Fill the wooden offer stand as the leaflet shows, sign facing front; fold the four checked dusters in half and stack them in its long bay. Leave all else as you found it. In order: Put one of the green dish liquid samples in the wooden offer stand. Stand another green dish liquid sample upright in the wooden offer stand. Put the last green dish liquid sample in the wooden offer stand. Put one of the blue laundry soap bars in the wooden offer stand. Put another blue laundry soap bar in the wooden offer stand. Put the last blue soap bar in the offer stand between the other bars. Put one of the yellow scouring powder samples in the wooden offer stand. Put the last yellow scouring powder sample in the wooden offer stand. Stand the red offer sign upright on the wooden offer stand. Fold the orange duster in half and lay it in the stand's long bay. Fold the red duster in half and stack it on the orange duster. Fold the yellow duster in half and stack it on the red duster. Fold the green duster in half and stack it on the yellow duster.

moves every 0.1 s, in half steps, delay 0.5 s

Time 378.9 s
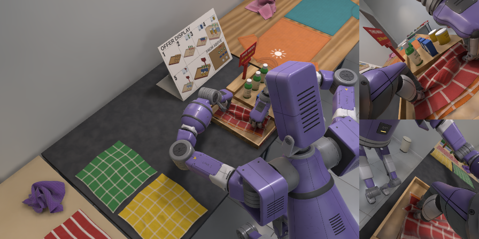C551 R582809492509599511435514425000t515537625i521549625m504548626r487547622e664758506 L546809520509599511435514425000t515463625i520449626m503451626r487453622e495777431

R509468508505500495500 L509470508507500493500
R510470510505500495500 L509470508507500493500
R512470513505500495500 L510468512508500491500e500492502
R513470515 L511472515508500491500
R517470516503500496500 L513472517507500493500
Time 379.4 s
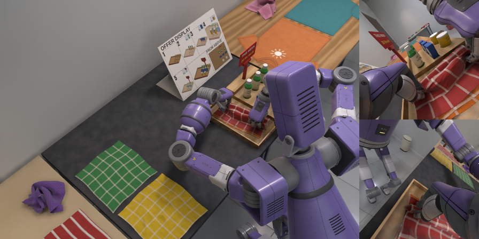C551 R581807491511599513435517426000t515537625i521549625m504548626r487547622e662755507 L546807520511598513435517426000t515463625i520449626m503451626r487453622e495777431

R519472518505500495500 L515472517509500494500
R519476518505500495500 L515476517507500493500
R519480518505500497500e509484494 L517480518507500493500
R520486521505500497500 L518484520507498495500
R520494521503500496500 L516492520505498497500
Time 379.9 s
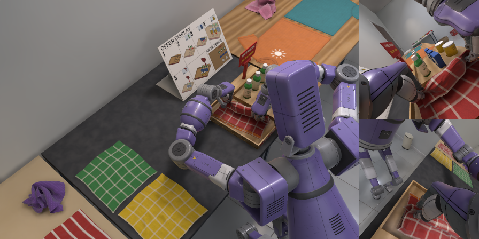C551 R584797494515597517436522426000t515537625i521549625m504548626r487547622e663751506 L549797524519596521437528428000t515463625i520449626m503451626r487453622e495776431

R517504518503500496500 L514504519
R513512515 L513512517
R512516513502500498500 L512516513
R512516511502500498500 L510516512
R509514508 L506514509
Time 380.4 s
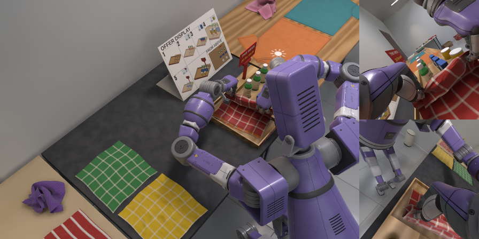C551 R590792500518596521437528427000t515537625i521549625m504548626r487547622e666748504 L554792529524593528439536430000t515463625i520449626m503451626r487453622e498776435

R507512506500500498500 L507510507
hold
hold
hold
L498502500
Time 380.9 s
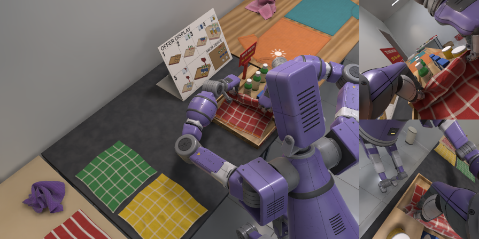C551 R593795504520595523438530428000t515537625i521549625m504548626r487547622e668749504 L558795533524593528439537430000t515463625i520449626m503451626r487453622e501777438

R496502497 L496502497
R493504493 L493504493
R488506487500500502500 L488506487498500502500
R485506485 L487506485495502503500
R487508485498500502500 L487508485495502503500
R489512485 L487510485495500503500
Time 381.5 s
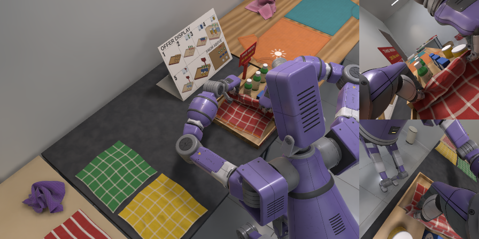C551 R594796504520595523438531428000t515537625i521549625m504548626r487547622e669750504 L558796534524593528439537430000t515463625i520449626m503451626r487453622e502778439

R488514487497502504500 L489514485495500505500
R488514489497502504500 L490514488495500505500
R490514490495500503500 L488516489495500505500
R490514490e493502503 L488516489495500505500
R492514490497500504500e498500502 L492516490495500505500e494492499
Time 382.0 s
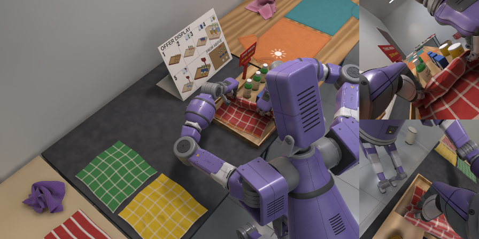C551 R591798501519596522438529428000t515537625i521549625m504548626r487547622e667751505 L555798530522594525438534429000t515463625i520449626m503451626r487453622e500778436

R493514493497500504500 L495514493493500505500
R495516495495500503500 L497514495493500505500
R495516497495500503500 L496516497495500505500
R496512497497500504500 L496512497497500504500
R498508498497500504500 L498508498498500502500
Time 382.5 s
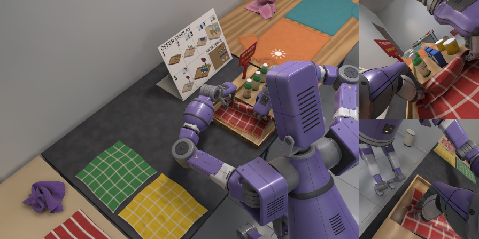C551 R588802498517597520437526427000t515537625i521549625m504548626r487547622e665752505 L552802527518596521437528428000t515463625i520449626m503451626r487453622e498779434

L498506498498500502500
hold
hold
hold
R500500500498500502500t503524490i498488495m501494496r500502500 L500498500498500502500t503476491i500513495m501506497r500498500
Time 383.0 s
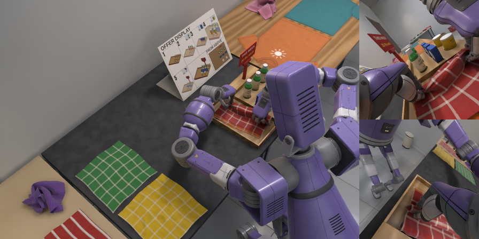C551 R586806496514598516436521426000t515537625i521549625m504548626r487547622e665754505 L551806525514598517436522426000t515463625i520449626m503451626r487453622e498777434

R498500500495500505500t501508496i499503500m500506499r500509501 L498498500493500505500t501491496i501497500m501494499r499488501
R498500498490500508500t501491499i500517501m500516500r499519501 L498500498490500510500t500509499i500485501m501481500r498476502
R499498496487500512500t501484499i501521500m500520500r500521501 L498500498487500512500t499516499i500480501m500478500r500482500
R496500497485500511500t500481500i501521499m500516499r501513499 L496498497487500512500t499519500i499480499m500482500r502491499
R496500497485500511500t500489500i500510499m500511500r501509499 L497498495485500511500t500511500i500489498r502494498
R496500497485500511500t500497500 L497500495485500513500t500503500m500497500
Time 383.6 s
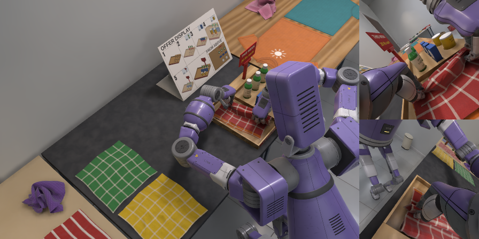C551 R586806496513598515436520426000t515537625i521549625m504548626r487548622e666755505 L550806525513598515436520426000t515463625i521449626m503451626r487452622e498777434

R498498498487500514500 L496500497487500514500
R498498498487500514500 L498498498487500512500
R496500497487500512500 L497498495485500511500
R496500497488500508500 L496498497488500510500
R498500498493500507500 L498500498493500507500
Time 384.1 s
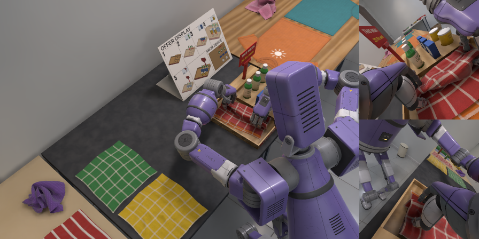C551 R585806495502600502434503425036t515521624i521573625m504571625r488571622e669759504 L549806523502600502435503424036t515479624i521428625m504427625r488430622e500772439

hold
L500500500500500502500
hold
hold
Rt500502500i500498500m500497500r500497500 L500500500502500498500t500496500i500502500m500503500r500502500
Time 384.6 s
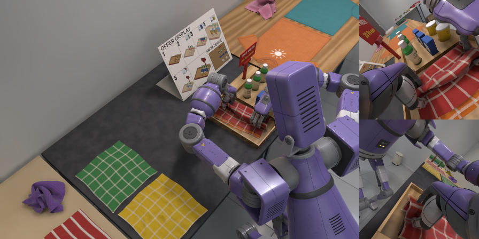C551 R584806494493599491435489425036t515521624i521573625m504573625r488573622e672762503 L548806522493599491435488425036t515479624i521427625m504427626r488427621e505767443

R498502500503500496500t500504500i500496500m500495500r500495500 L500502500505500497500t500494500i500504500m500506500r500504500
R498504500507500493500t500504500i500496500m500495500r500495500 L500504500506500493500t500494500r500504500
R498504498510500492500t500504500i500496500m500494499r500495500e491486504 L502504498508500491500t500495500i500504500m500506500r500504500
R498506498510500492500t500503500i500496500m500494499r500495500 L502506498510500492500t500496500i500504500m500506500r500504500
R498506500507500493500t500503500i500496500m500495500r500495500 L502506500510500492500t500496500i500504500m500506500r500504500
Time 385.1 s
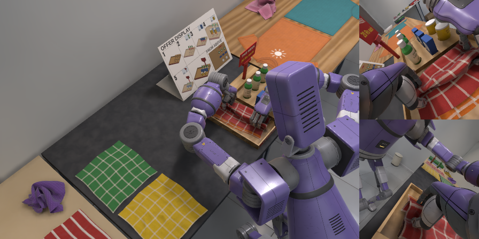C551 R584806493491599490435487425036t515521624i521573625m504573625r488573622e672763503 L548806522491599490435486425036t515478624i521427625m504427626r488427621e505767444

R498504500507500495500t500503500i500496500m500496500r500495500 L502504500507500493500t500496500i500504500m500506500r500504500
R498502500505500495500t500503500i500496500m500496500r500495500 L500504500505500495500t500496500i500504500m500506500r500504500
Rt499503500i500496500m500495500r500495500 Lt500496500i500504500m500506500r500504500e495494495
Rt499504500i500496500m500496500r500495500 Lt500496500i500504500m500506499r500504500
Rt500504500i500496500m500496500r500495500 Lt500496500i500504500m500506499r500504500
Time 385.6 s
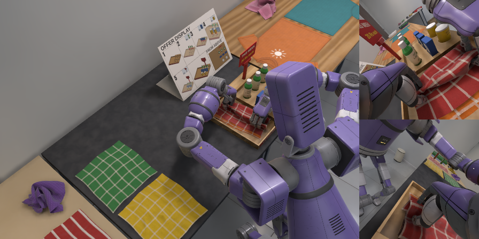C551 R583807493497600497434496425023t515527624i521567625m504564625r488565622e670761504 L548807522497600497435496425021t515471624i521433625m504436626r488434621e502770441

Rt500504500i500496500m500495500r500495500 Lt500496500i500504500m500506500r500504500
Rt500504500i500495500r500495500 Lt500495500i500504500m500505500r500504500
Rt500504500i500495500m500495500r500495500 Lt500495500i500504500m500505500r500504500
Rt500504500i500495500m500495500r500495500 Lt500495500i500505500m500504500r500504500
Rt500504500i500495500m500495500r500495500 Lt500493499i500505500r500504500
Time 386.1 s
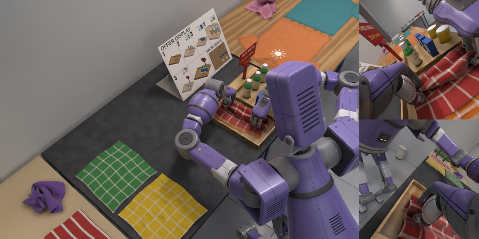C551 R583807493500600500434500425012t515532624i521561625m504557625r488557622e669760504 L549808522500600500434500425007t515465624i521439625m504445625r488440621e501771439

Rt500504500i500495500m500495500 Lt500492499i500506500r500505500
Rt500505500i500494499 Lt500497499i500507499r500505500
Rt500507499i500494498 Li500508498r500505500
Rt500505499i500496499 Lt501486496i499508497m501506497
Rt501514495i499492497m501495497 Lt502476492i498511496m501508496
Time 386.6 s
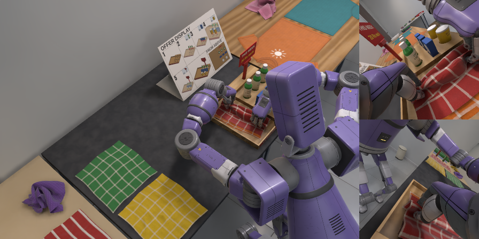C551 R583808493500600500434500425001t515537624i521554625m504551625r487550622e669760504 L549808522500600500434500425000t515461625i521444626m504450627r488445621e501771439

Rt502522492i498487495m501493496 Lt503469488i498514494m501510495
R502498500t503527489i498484493m501491495 L502498500m501510494
R502496500 L502494500i498516493
R502490502 L502488502t503472488
R504482503 L502482502
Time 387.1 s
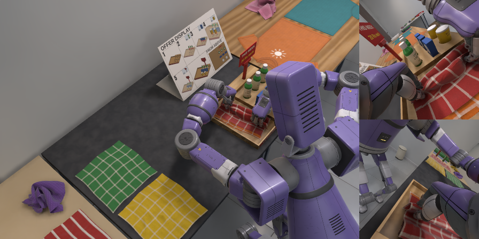C551 R583808493500600500434500425000t515537626i522551626m503549627r487547622e669760504 L549808522500600500434500425000t515462626i522448626m504451627r488453622e501771439

R504478503 L503478505
R503476505 L503476505
R503474505 L503476505
R504474503 L503474505
R502472500 L502472502
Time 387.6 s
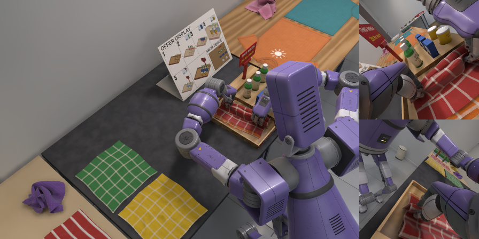C551 R583806494500600500434500425000t515538625i521550626m503548626r487547622e669759504 L549806522500600500434500425000t514460625i521447626m501450627r488453622e501770440

R500468500 L498468500
R497466495e494480501 L496464497
R493466493 L497464495
R493466493 L495464495
R495466493 L495466495
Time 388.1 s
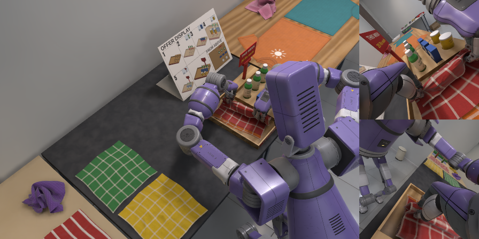C551 R584799495500600500434500425000t515538625i521550626m503548626r488547622e670757504 L550799524500600500434500425000t513460625i521447626m501450627r488453622e502767441

R497472495 L496472497
R496480497 L496480497
R498490498 L498490498
hold
R500500500
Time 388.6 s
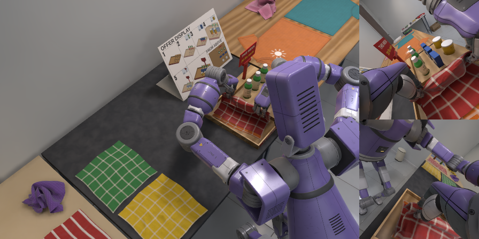C551 R583791493500600500434500424000t515538625i521550626m503548626r488547622e668753504 L549790523500600500434500425000t513460625i521447626m501450627r488453622e502762441

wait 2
R498496498 L498496500
R497490495 L497490495
R494480491 L494480491
R490472488 L490472488
R489464485e490478500 L487464485
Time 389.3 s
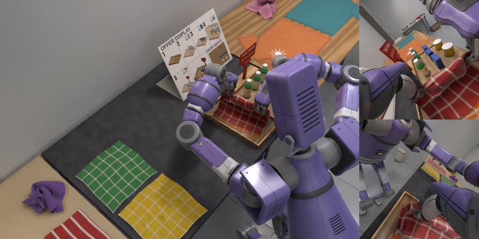C551 R583786493500600500434500425000t515538625i521550626m503548626r488547622e667751504 L549786522500600500434500425000t513460625i521447626m501450627r488453622e502760441

R488460481e488474500 L485458483
R486458479 L486458481
R484458480 L486458481
R484458480 L484458478e489474483
R484460478 L482460478
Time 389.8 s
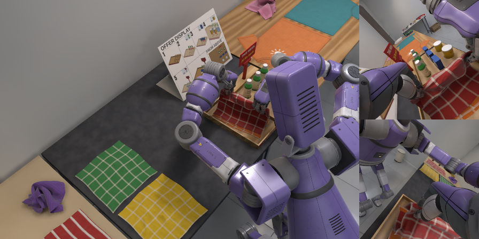C551 R581782491500600500434500424000t515538625i521550626m503548626r488547622e666750505 L547782520500600500434500425000t513460625i521447626m501450627r488453622e501758440

R481462476 L480462478
R479464475 L478466477
R475470472 L475470472
R472476468 L472476468
R469486463e468478497 L467484463
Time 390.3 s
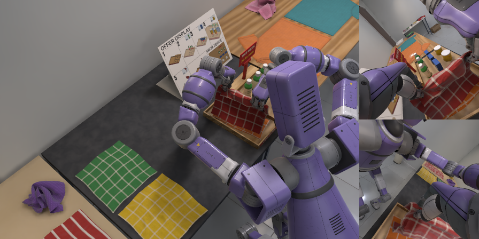C551 R577769485500600500434500424000t515538625i521550626m503548626r488547622e661743505 L543769514500600501434501424000t513460625i521447626m501450627r488453622e498753437

R465494460e468476495 L463492460
R460498455e460482498 L460498457
R460500455e460484498 L460502455
R462506455 L462506455
R464510458 L464508458
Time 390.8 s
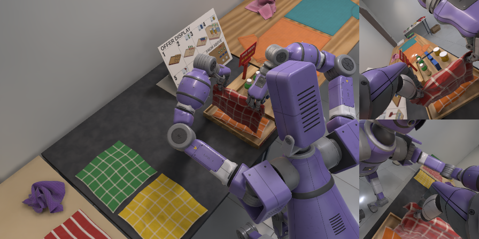C551 R571762478500600500435500424000t515538625i521550626m503548626r488547622e653737505 L537762507500600500434500425000t513460625i521447626m501450627r488453622e494749431

R467514461 L465512462e478508457
R469518463 L468518465
R472522468 L472522468
R472526468e470494496 L472526468
R474530470 L474530470
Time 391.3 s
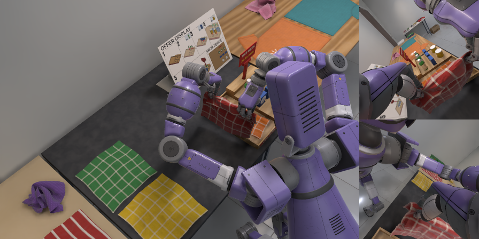C551 R561761466500600500434500425000t515538625i521550626m503548626r488547622e643732504 L527761496500600501434501425000t513460625i521447626m501450627r488453622e487752420

R474532470 L474534470
R475536470 L473536472
R475536472 L475536472
R475536470500500502500 L475536470498500502500
R475538470497500504500e472506496 L475538470495500503500
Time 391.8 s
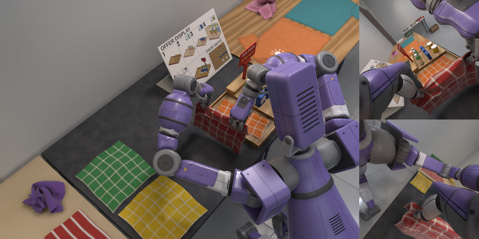C551 R551767456500600500434500424000t515538625i521550626m503548626r488547622e633731503 L517767485500600500434500425000t513460625i521447626m501450627r488453622e482756409

R475538472495500503500 L475538472495500503500
R477536473495500505500 L475538474495500505500
R477538473494500507500 L475538474495500505500
R477538473493500507500 L477538473493500505500
R477536473493500505500 L477536473493500505500
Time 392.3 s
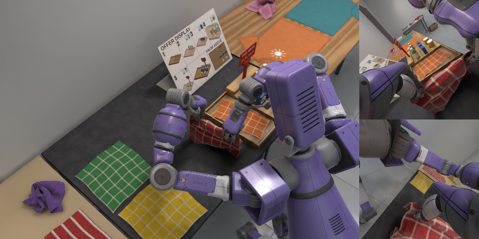C551 R545776448500600500434500425000t515538625i521550626m503548626r488547622e624733503 L511776478500600500434500424000t513460625i521447626m501450627r488453622e479761398

R477538473495500505500e473514494 L475536472493500507500
R477538473494502507500e476512495 L475538472494500507500
R477534475493502507500e476516495 L479536475495500505500
R479534475493500507500 L479534475493500507500
R479534475493500507500 L477534475491500506500
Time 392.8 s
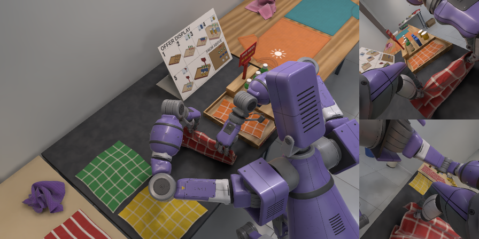C551 R538787440495600494435492425000t515538625i521550626m503548626r488547622e617738502 L504788469495600494435493425000t513460625i521447626m501450627r488453622e478764389

R479532475492500509500 L477530475493500507500
R479530475492500509500 L480528478493502507500
R480528478491500506500 L480528478492500509500
R482526480491500506500 L480528478492500509500
R484526480493500507500 L482526480493500507500
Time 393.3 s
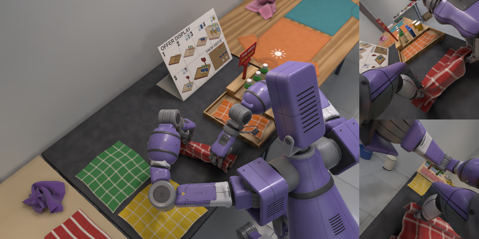C551 R531797432489599488435484426000t515538625i521550626m503548626r488547622e610742501 L497798462489599488435484425000t513460625i521447626m501450627r488453622e478766382

R486524481494500507500 L485524483493500505500
R489522485495500505500e485512493 L488522487495500505500
R492520490 L491518492495500503500
R495516495498500502500 L495516495
R498514498 L498514498
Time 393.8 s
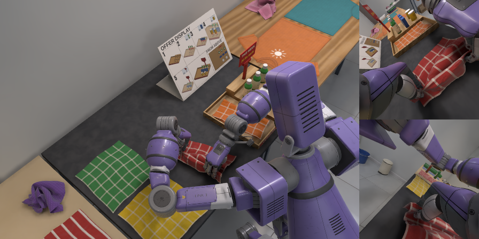C551 R525805426483596480437474427000t515538625i521550626m503548626r488547622e604750500 L491805455483597481437474427000t513459625i521447626m501450627r488453622e479767377

R500510500 L500510500
L500506502500500502500
R500504500 Le500494502
hold
hold
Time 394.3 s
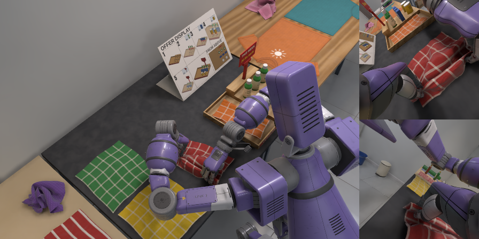C551 R523811423480595477438469428000t515538625i521550626m503548626r488547622e601754499 L489811452480595477437470428000t513459625i521447626m501450627r488453622e479768376

hold
R498502498 L495502495500500498500
R495502493502500498500 L492500490502500498500
R490502488 L487500485502500498500
R487502483503500496500 L482500480503500496500
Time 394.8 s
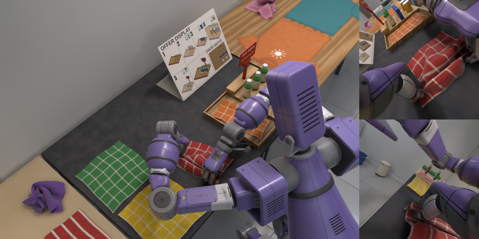C551 R523811423480595477438469428000t515538625i521550626m503547626r488547622e601755499 L489811452479595477438469428000t513459625i521447626m501450627r488453622e479767376

R485502483505500497500 L480500479503500496500
R485500483505500497500e477494483 L480500479505500497500
R485498483503500496500e479506485 L482498480505500497500
R485498483503500496500e482510488 L484498480503500496500
R490500488e484510489 L487500485
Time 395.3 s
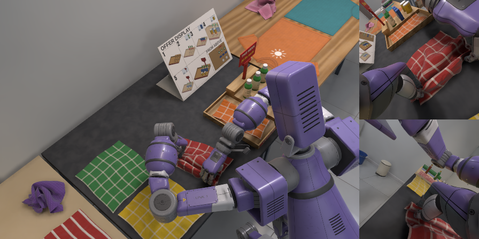C551 R521811421481596478437470428000t515538625i521550626m503547626r488547622e599754497 L487811450481596478437471428000t513459625i521447626m501450627r488453622e479767373

R493502494e495510497 L489502492502500498500
R498502498e498514500
R500502500e502516502 L500502500
Re502512502
hold
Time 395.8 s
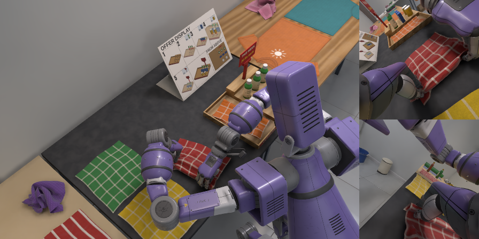C551 R517811417484597481437475427000t515538625i521550626m503547626r487547622e593754493 L482811444484597481436475427000t513459625i521447626m501450627r488453622e480765366

hold
hold
R500500500502500498500t502523491i499488495m502495497r500502500e496504497 Lt504477491i499513495m503507496r499498500
R500498498503500496500t501508496i500501499m501507499r499511501e496508497 L498498500502500498500t503493496i500501498m502496499r499489501
R498496498503502496500t500491499i501515501m500516500r499521500e496508497 L496496497503500496500t502512499i500487499m502484499r499481501
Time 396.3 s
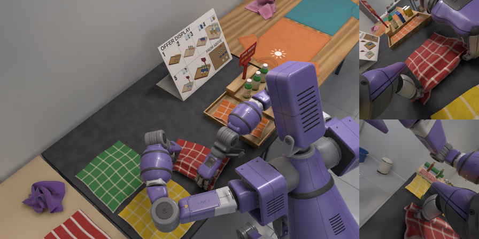C551 R517812416484597481437475427000t515538625i521550626m503547626r487547622e592757493 L481811444484597482436476427000t513459625i521447626m501450627r488453622e481765365

R498494498505502497500t500484500i500519501m500519500r500521500e493504494 L496494497505500495500t501519499i499482500m501483499r499478501
R496492497505500495500t500481500i500520499m500517499r501514499e493502494 L498492498505500495500t500521500i499482500m501484499r501487499
R496492499505500495500t500489500i500510499m500510500r501507499e489502492 L498492498505500495500t500511500i500491500m500491500r501493499
R498492498505500497500t500497500i500503499e493504494 L496492497505500495500
R498492498505500497500r500501500e493504494 L498492498505500495500
R498494498505500497500e493506494 L498494498505500497500i500501500r500499500
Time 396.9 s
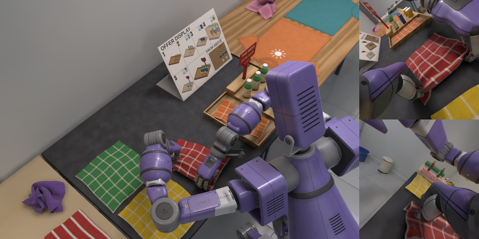C551 R517811416486598483436478427001t515538624i521554626m504554625r487557622e592758493 L481811444485597483436478426000t515459624i521445625m503445626r487443622e481764364

R498496498505500497500e496508497
L500498500
hold
L500500500
hold
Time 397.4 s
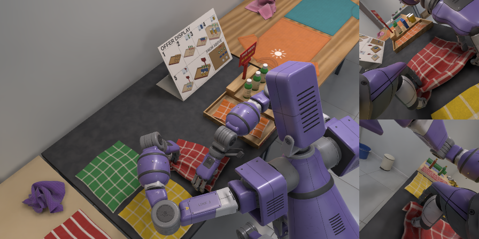C551 R517809416489599488435484426035t515522624i521572625m504571625r488572621e590759491 L481809443490599488435485425035t515478624i521428626m504429626r488429622e482764361

R500498500t500498500i500502500m500503500r500502500 Lt500502500i500497500m500497500r500497500
R500494502t500492500i500508500m500508500r500508500 L500496500502500498500t500508500i500491500m500492500r500492500
R502490502502500498500t500487500i500513500m500513500r500513500 L500488502503500496500t500513500i500486500m500487500r500487500
R504480503505500495500t500487500i500512500m500512500r500512500 L502478502505500497500t500512500i500488500m500488500r500488500
R504472503506500493500t500492500 L503472505505500495500
R507470506506500493500 L505470507507500493500
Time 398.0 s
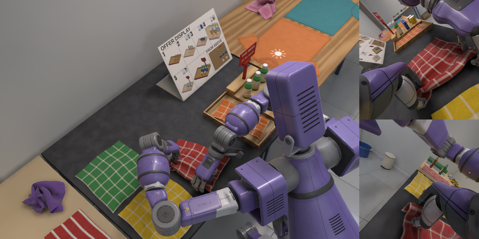C551 R516808415491599490435486425034t515522625i521571625m504571625r488572621e589760490 L481808443491599489435486425035t515478624i521429626m504429626r488428622e482763361

R512474511507500495500 L508474512507500493500
R519482518505500497500 L515484517505500495500
R525490526505500497500 L521492525505500495500
R530498533503500496500 L525498530505500497500
R532504533503500496500e530496523 L525502530503500496500
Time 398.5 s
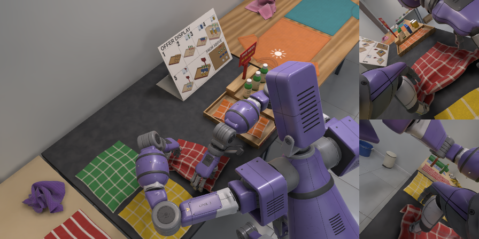C551 R517803416494600493434491425063t515508625i521585625m504586625r487586622e588757490 L481803444494600493435491425063t515492624i521414626m504414626r487413622e482763361

R532504533e534492523 L525504530503500496500
R528502530502500498500 L523504529505500497500
R522502523 L518502522
R513502515 L512502513502500498500
R505502507500500498500
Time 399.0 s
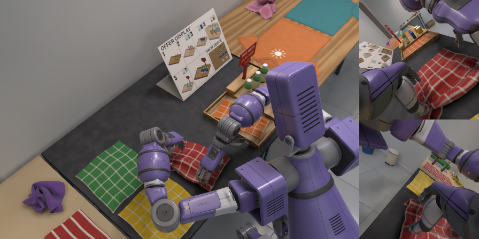C551 R524800423498600497434496425064t515507625i521586625m504586625r487586622e593753493 L486800450498600498434498425064t515492624i521414626m504414626r487413622e481763363

hold
hold
hold
R496502501500496500500t500502500i500497500m500497500r500497500 L495504497500496500500t500496500i500502500m500503500r500503500
R490506500500494500500t500504500i500495500m500495500r500495500 L487508493500490500500t500494500i500508500m500505500r500505500
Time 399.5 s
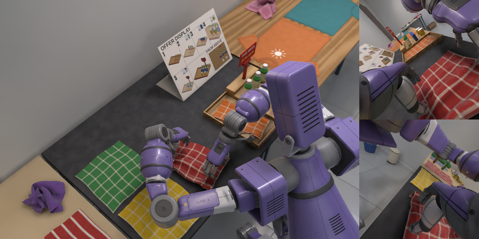C551 R530801429498600499434498425064t515507625i521586625m504586625r487586622e600752498 L491801456501600501434501425064t515492624i521414626m504414626r487413622e480765368

R484512499500490500500t500504500i500495500r500495500 L482512488500484500500t500494500i500505500m500505500r500505500
R478516499500488500500t500504500i500496500m500495500r500496500 L477514485500480500500t500495500i500504500m500505500r500505500
R476518499500486500500t500504500i500497500r500497500 L475516483500480500500t500496500i500504500m500505500r500505500
R476518499500486500500t500499500i500499500m500499500 L475516483500480500500t500498500i500502500m500501500
R482520498500488500500t500506500i500496500m500498500 L480518488500484500500t500490499i500507499m500503499
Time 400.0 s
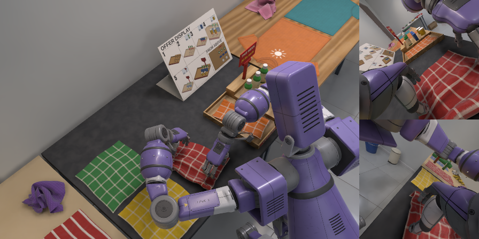C551 R529801429499600499435498424062t515508625i521584625m504585625r488585622e600753498 L490802456501600501436501423061t515491624i521415626m504415626r487414622e480765367

R486522499502492500500t500501500i500499500m500499500 L486522491500488500500t500499500i500502500r500502500
R492526498t500506500i500497500m500498500 L491526494t500492499i500506499m500505499r500507500
R496526499t500499500i500501500m501500500 L495526495500498500500t500504500i500498500m501500500r500501500
R498520500t500499500m500501500 L498522498m500499500r500498500
R500516500i500502500m500501500 L500518500t500505501
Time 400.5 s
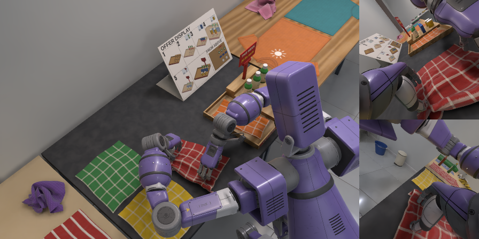C551 R523806429499600498445498417052t515512625i521579625m504580625r488579622e595759495 L484806451500600501451501413047t515484624i521422626m504421626r488422622e482763360

R500512498 L500512500r500498500
R500508500 L500508500
hold
Rt501500500
R500508500498500500500 Lt500502500
